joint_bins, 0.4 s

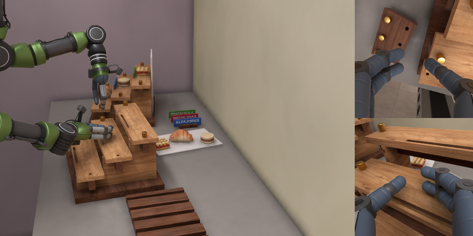R joints -40 -20 81 109 -38 -22, 364 85 158, 79 56 -26, 58 -82 0, 21, tips 0 -20 145, 12 18 147, -12 18 147. L joints 20 -14 112 36 -103 88, 363 267 189, -3 7 -100, 18 -98 -8, 27, tips 0 23 145, 12 -21 147, -12 -21 147. Torso joints 816. Base. Camera 308 -1334 753, 19 91 -37, 98 -21 0

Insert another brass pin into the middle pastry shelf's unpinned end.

128 128 128 128 128 128 41 128 128 128 128 128 128 128 128 128 157 148 73 129 154 101 54 128 128 128 128 128 128 128 128 128 128 128 128 128
